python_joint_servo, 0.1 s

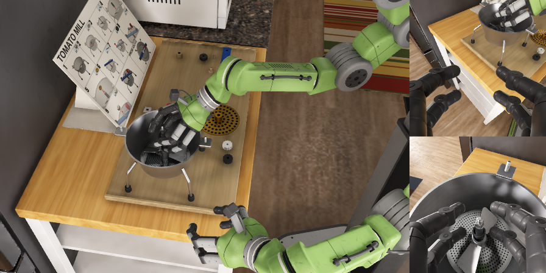R joints -6 -37 72 71 17 -66 108, 601 -143 149, 76 7 -64, 10 -99 1, 31, tips 18 -23 147, 18 24 147, -18 23 146, -18 -24 146. L joints 23 -13 55 77 103 -129 73, 535 168 221, 38 -72 -58, -88 -47 0, 44, tips 18 30 146, 18 -30 146, -18 -30 146, -18 30 146. Torso joints 836. Base. Camera 629 595 1003, -12 -64 -76, -98 19 0
right.servo_j([-0.111, -0.641, 1.260, 1.234, 0.298, -1.148, 1.892])
right.gripper.move(0.031)
right.move_thumb(0.018, -0.023, 0.147)
right.move_index(0.018, 0.024, 0.147)
right.move_middle(-0.018, 0.023, 0.146)
right.move_ring(-0.018, -0.024, 0.146)
left.servo_j([0.400, -0.220, 0.963, 1.341, 1.792, -2.245, 1.273])
left.gripper.move(0.044)
left.move_thumb(0.018, 0.030, 0.146)
left.move_index(0.018, -0.030, 0.146)
left.move_middle(-0.018, -0.030, 0.146)
left.move_ring(-0.018, 0.030, 0.146)
torso.move(0.836)
base.move(0.000, 0.000, 0.000)

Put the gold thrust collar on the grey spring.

right.servo_j([-0.109, -0.644, 1.271, 1.238, 0.305, -1.164, 1.894])
right.move_thumb(0.018, -0.023, 0.146)
right.move_index(0.018, 0.024, 0.146)
right.move_middle(-0.018, 0.024, 0.147)
left.gripper.move(0.045)
left.move_thumb(0.018, 0.031, 0.146)
left.move_index(0.018, -0.030, 0.147)
left.move_middle(-0.018, -0.030, 0.147)
left.move_ring(-0.018, 0.030, 0.147)
